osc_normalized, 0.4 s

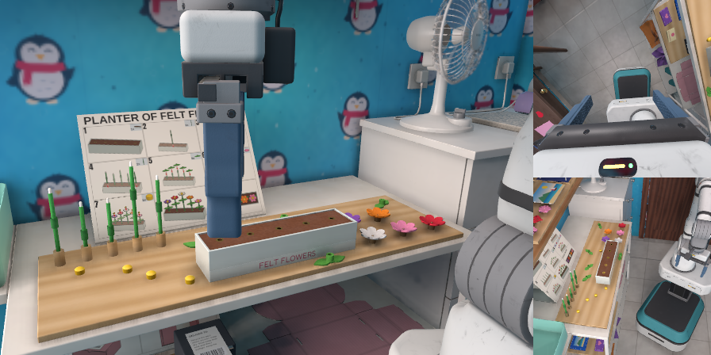R 377 103 345, 0 0 -100, 0 -100 0, 110. Base. Camera 361 417 454, -4 -95 -31, -100 4 1

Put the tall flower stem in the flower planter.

[0.007, -0.001, -0.003, 0.000, 0.000, 0.000, -1.00, 0.434, 0.000, 0.000]
